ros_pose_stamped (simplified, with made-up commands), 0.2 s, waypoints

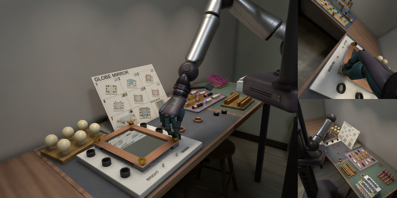R 57 497 76, -1 1 -100, -57 82 1, 0, tips 14 38 125, 24 47 124, 6 48 124, -10 40 62, -21 39 56. Base. Camera -599 739 436, 93 -22 -31, -24 -97 -6
pose: {position: {x: 0.0575, y: 0.4971, z: 0.0756}, orientation: {x: 0.296, y: -0.955, z: -0.006, w: 0.001}}
gripper: {position: 0.0000}
thumb: {thumb_x: 0.0143, thumb_y: 0.0375, thumb_z: 0.1252}
index: {index_x: 0.0239, index_y: 0.0467, index_z: 0.1245}
middle: {middle_x: 0.0062, middle_y: 0.0479, middle_z: 0.1239}
ring: {ring_x: -0.0097, ring_y: 0.0403, ring_z: 0.0620}
little: {little_x: -0.0209, little_y: 0.0394, little_z: 0.0561}
base: {forward: 0.0000, left: 0.0000, turn_left: 0.000}

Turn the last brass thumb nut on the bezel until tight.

pose: {position: {x: 0.0588, y: 0.4918, z: 0.0567}, orientation: {x: 0.203, y: -0.979, z: -0.001, w: -0.002}}
thumb: {thumb_x: 0.0163, thumb_y: 0.0505, thumb_z: 0.1212}
index: {index_x: 0.0219, index_y: 0.0437, index_z: 0.1235}
middle: {middle_x: 0.0063, middle_y: 0.0476, middle_z: 0.1238}
ring: {ring_x: -0.0097, ring_y: 0.0411, ring_z: 0.0615}
little: {little_x: -0.0209, little_y: 0.0401, little_z: 0.0553}
